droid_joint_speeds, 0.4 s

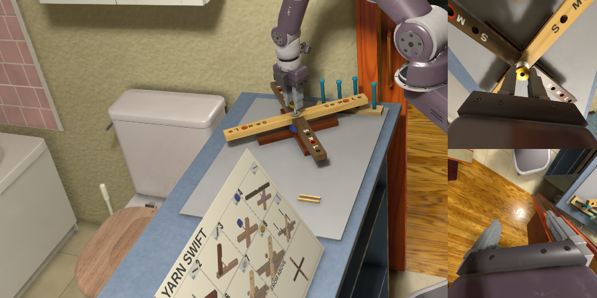R joints -9 -3 18 127 0 38 10, 319 -145 311, 0 0 -100, 0 100 0, 94. L joints 28 42 26 87 1 25 86, 428 383 116, 0 0 -100, -91 -41 0, 27. Torso joints 862. Base. Camera -1062 898 1078, 81 -15 -57, -29 -94 -16

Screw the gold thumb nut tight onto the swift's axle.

[0.00, 0.00, 0.00, 0.00, 0.00, 0.00, 0.00, 0.00, 0.00, 0.04, 0.01, -0.02, 0.00, -0.03, 0.00, 1.00, 0.000, 0.000, 0.000, 0.000]
